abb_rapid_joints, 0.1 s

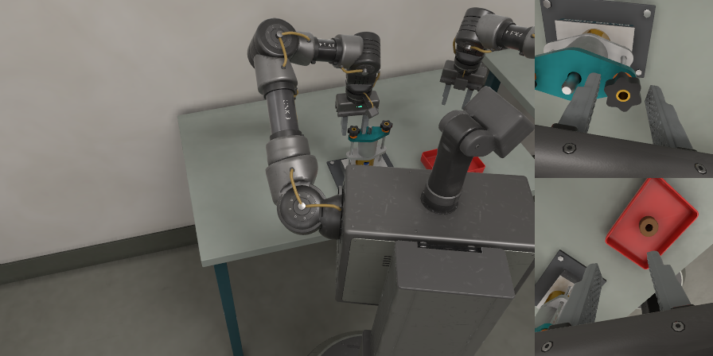R joints 125 7 -129 77 -64 42 -6, 600 -143 231, 0 0 -100, -29 -96 0, 46. L joints 122 19 -112 108 -70 25 9, 494 143 197, 0 0 -100, -21 98 0, 46. Torso joints 683. Base. Camera -578 223 1172, 66 11 -74, 12 -99 -4
T_ROB_R: MoveAbsJ [125.5,7.1,-129.3,77.5,-64.2,41.6,-5.6], vmax, fine, tool0;
T_ROB_R: g_MoveTo 45.5;
T_ROB_L: MoveAbsJ [122.2,19.1,-112.4,107.7,-70.0,25.4,9.1], vmax, fine, tool0;
T_ROB_L: g_MoveTo 45.5;
Set_torso [683.0];
Set_base [0.0,0.0,0.0];

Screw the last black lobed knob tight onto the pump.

T_ROB_R: MoveAbsJ [125.4,7.2,-129.3,77.7,-64.1,41.3,-5.5], vmax, fine, tool0;
T_ROB_L: MoveAbsJ [122.3,18.9,-112.9,107.8,-69.5,25.3,39.9], vmax, fine, tool0;
Set_torso [684.5];
